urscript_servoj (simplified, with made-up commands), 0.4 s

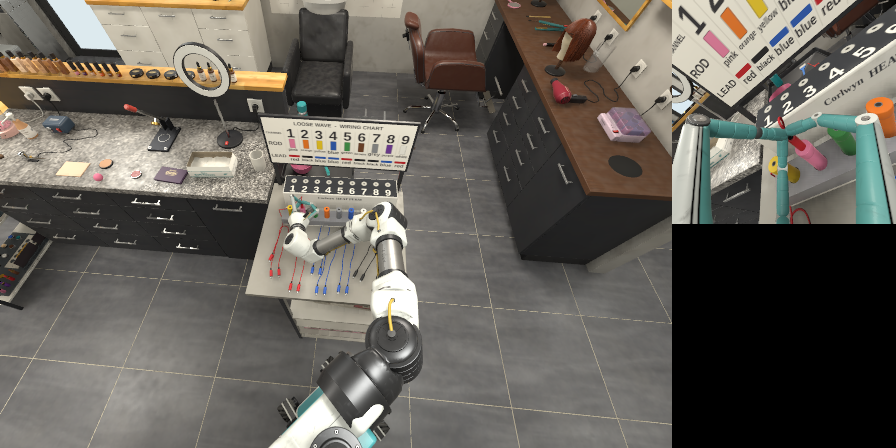R joints 71 49 -120 88 -3 -77 -68, 714 -454 1019, 74 -60 -31, -44 -8 -89, 0, tips 0 -1 166, 9 3 168, -6 1 166. Torso joints 533. Base. Head -42 57. Camera 25 -54 2044, 40 -35 -85, -66 -75 0
servoj([1.2340, 0.8486, -2.0933, 1.5443, -0.0600, -1.3483, -1.1903])
rq_move(255)
set_thumb([0.000, -0.001, 0.166])
set_index([0.009, 0.003, 0.168])
set_middle([-0.006, 0.001, 0.166])
set_torso([0.533])
set_base([0.000, 0.000, 0.0000])
set_head([-0.7245, 1.0033])

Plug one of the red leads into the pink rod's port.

servoj([1.2333, 0.8513, -2.0943, 1.5496, -0.0638, -1.3528, -1.1901])
rq_move(246)
set_thumb([0.000, -0.012, 0.166])
set_index([0.011, 0.006, 0.166])
set_middle([-0.011, 0.007, 0.166])
set_base([0.000, 0.000, -0.0001])
set_head([-0.7230, 1.0035])
